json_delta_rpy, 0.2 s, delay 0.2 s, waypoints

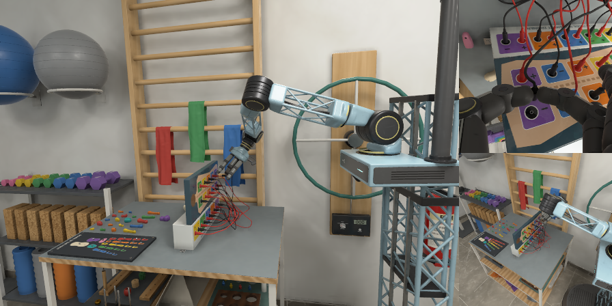R 720 -333 1041, 56 26 -79, 1 95 32, 4, tips 0 -15 158, 30 94 177, 0 12 162, -30 94 176. Camera 542 1211 1394, 10 -98 -15, -99 -10 -4

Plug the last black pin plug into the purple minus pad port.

{"arm": {"position": {"x": 5.2, "y": -4.0, "z": 9.5}, "rotation": {"roll": 0.0, "pitch": 0.1, "yaw": 0.7}, "grip": 0.00, "thumb": {"thumb_x": 0.0, "thumb_y": 10.0, "thumb_z": -7.0}, "index": {"index_x": 0.0, "index_y": -1.3, "index_z": 0.4}, "middle": {"middle_x": 0.0, "middle_y": -14.0, "middle_z": -8.1}, "ring": {"ring_x": 0.0, "ring_y": -1.4, "ring_z": 1.3}}}
